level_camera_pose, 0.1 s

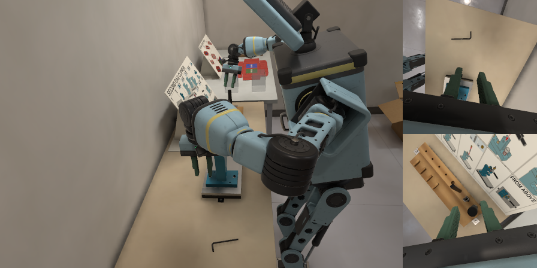R 94 684 1675, -26 90 -34, -80 0 60, 40. L -54 561 708, 0 100 0, -99 0 15, 30. Base. Camera 851, -6 52 86, 99 11 0
R523671669474590466420500560040 L486640427500600500401500515030 B500500500

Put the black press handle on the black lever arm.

R524675670474591467421500562040
